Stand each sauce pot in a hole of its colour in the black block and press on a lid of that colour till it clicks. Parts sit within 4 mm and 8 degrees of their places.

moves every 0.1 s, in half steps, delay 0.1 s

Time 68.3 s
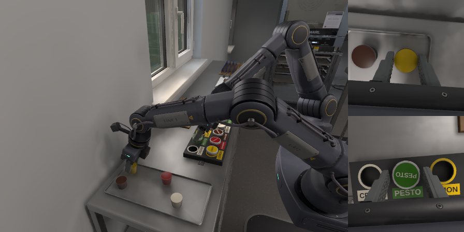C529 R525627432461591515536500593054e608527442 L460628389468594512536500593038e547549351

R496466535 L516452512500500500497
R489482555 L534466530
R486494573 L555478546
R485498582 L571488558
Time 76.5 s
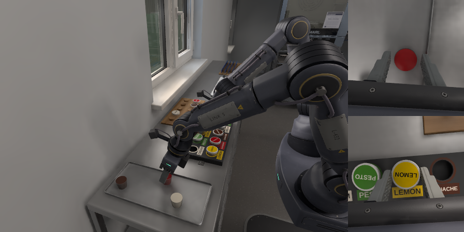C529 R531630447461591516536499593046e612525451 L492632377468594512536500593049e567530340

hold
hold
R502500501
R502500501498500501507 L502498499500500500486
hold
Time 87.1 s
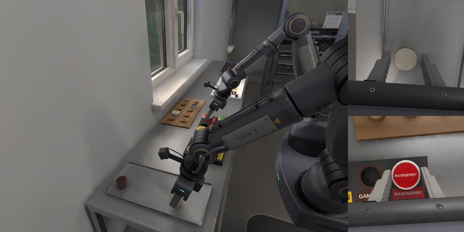C529 R542631478461591515536500593047e623524467 L501633354468594512536500593049e577526329

hold
hold
R502500499500500500508 L502498499500500500487
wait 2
L502498501
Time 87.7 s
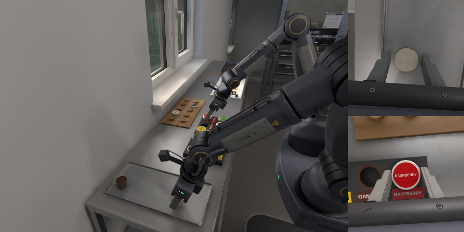C529 R542631478461591515536500593047e623524467 L501633354468594512536500593044e576526329

hold
hold
R502494499 L502494499500500500496
R502478499 L502474499
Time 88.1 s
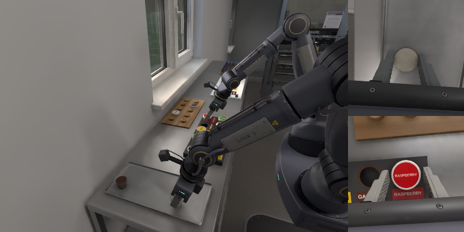C529 R542631478461591515536500593055e622524467 L501633354468594512536500593038e576526329

R501462502 L502452501
R488458508 L504444507
R471466515 L507452517
R449482525 L511466538
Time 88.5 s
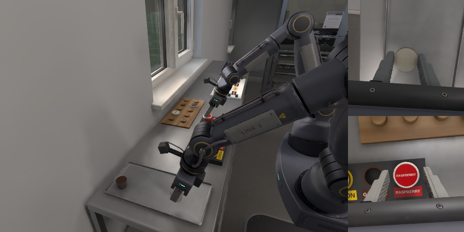C529 R540624479461591515536500593055e625523469 L502624355468594512535500593038e582524328

R435494534 L516480562
R426500539 L522490581
R420498540501500502500 L527496592
R420498540e442544523 L530500593
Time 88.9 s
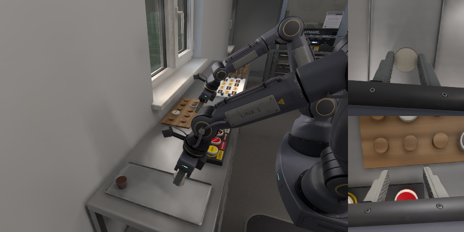C529 R526623486461591515536500593055e614530472 L505620369468594512536500593038e582522333

R420498540 L530500593
R422498540 L528498594
R431498535 L527498592
R444498529 L527498592
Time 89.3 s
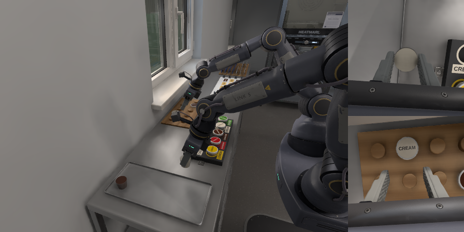C529 R510623494461591515536500593055e605538475 L510621386468594512535500594038e581522339

R460498520 L527498592
R480496510 L528498588
L526498580
R502498499 L521498565
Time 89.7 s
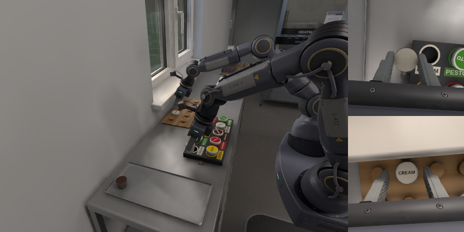C529 R501623499461591515536500593055e598545477 L515621406468594512535500593038e579523350

L514500546
L507500525
hold
hold
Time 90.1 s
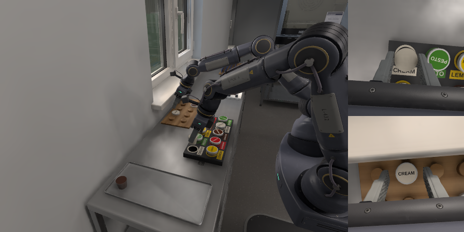C529 R501623499461591515536500593055e598545477 L518621417468594512535500594038e578524357

hold
hold
R501526498 L504524499
R501550498 L504550499
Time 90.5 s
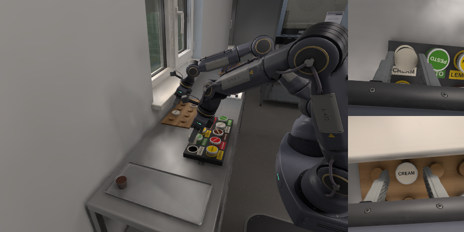C529 R501623499460591515536500593055e597545477 L518621417468594512536500593038e577524358

R502556499 L501554498
R502542499 L501540498501500502500
R503528497 L504526499
R501514498 L502514499
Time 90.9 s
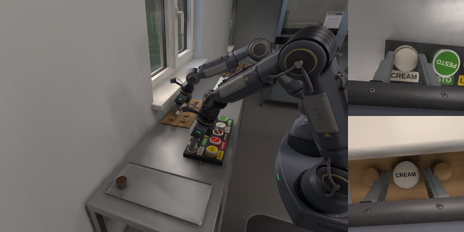C529 R501633499461591515536500593055e595548477 L518631417468594512536500593038e575526362

R502506499 L501506498
hold
hold
R501498498500500500490 L502500499499500498511
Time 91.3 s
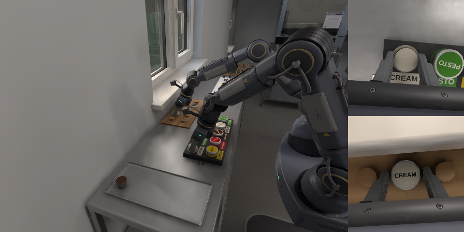C529 R501636499461591515536500593055e594549477 L518633417468594512536500593038e575526363

hold
hold
hold
hold
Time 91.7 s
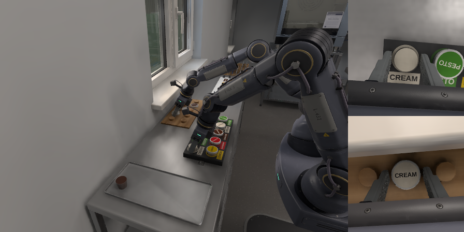C529 R501636498461591515536500593052e594549477 L519633417469594512536500593049e574527363

L501498498
R502494499 L501496498
R502478499500500500497 L501478498
R501458496 L499460498
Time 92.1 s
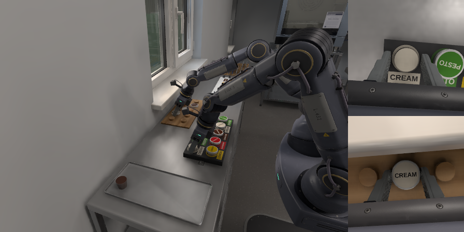C529 R501634499461591515536500593047e595548477 L518632417469594512536500593049e575526362

R504448480 L488450489
R509452460 L473454479
R515464437 L454466466
R520474419 L439476456
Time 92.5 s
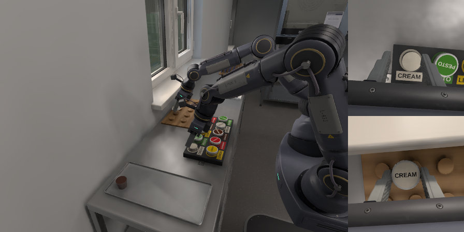C529 R503625491461591515536500593047e598542473 L513622413469594512536500593049e575525356

R523484408 L426486449
R522492404 L426494447
R524498403 L425500445499500502500
R524498397 L423500444
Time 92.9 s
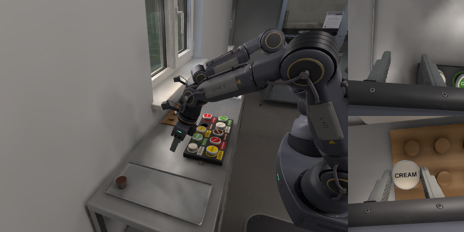C529 R507623470461591515536500593047e601535463 L496621401468594512536500593049e569528351

R523498401 L423498446
R525500401 L423498446
R525500403 L423498446
R523498401 L424498447
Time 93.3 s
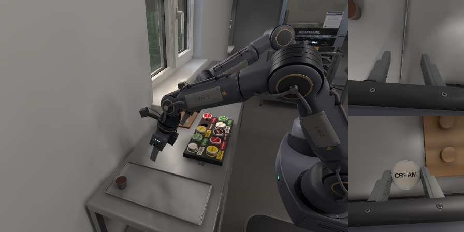C529 R511623452461591515536500593047e602532454 L481621391468594512536500593049e563533348

R523498401 L424498447
R524500399e500496452 L423498446
R522498406 L429498450
R521498415 L434496455
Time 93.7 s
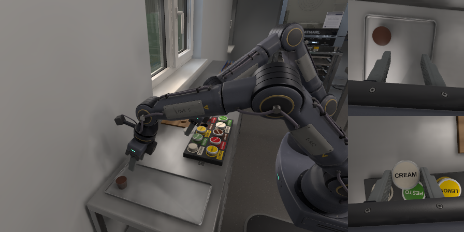C529 R516623428461591515536500593047e604530440 L463621378468594512536500593049e552543345

R517500432 L449498463
R513498452 L465498475
R510498476 L482496489
hold
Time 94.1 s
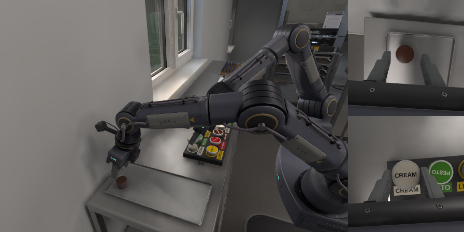C529 R519623416461591515536500593047e604530434 L454621372468594512536500593049e547550344

hold
L502498501
L502498499500500500500
hold
hold
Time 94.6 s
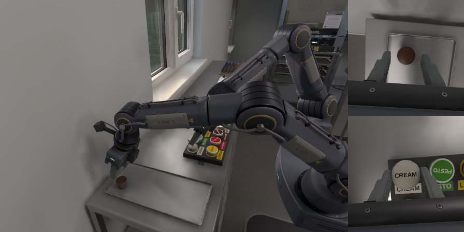C529 R519623416461591515536500593047e604530434 L454621372468594512536500593049e547550344

hold
hold
R501516504 L503524503
R501534504 L502550506
R501538504 L501556504
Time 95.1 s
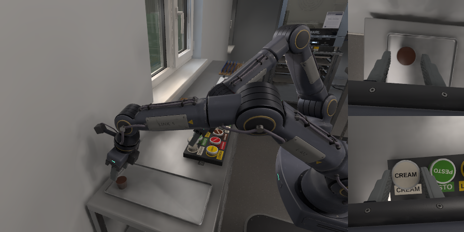C529 R519625417461591515536500593047e604530434 L454624372468594512536500593049e547550344

R502526501 L501540504
R504516501 L502524501
R504510499 L504516501
hold
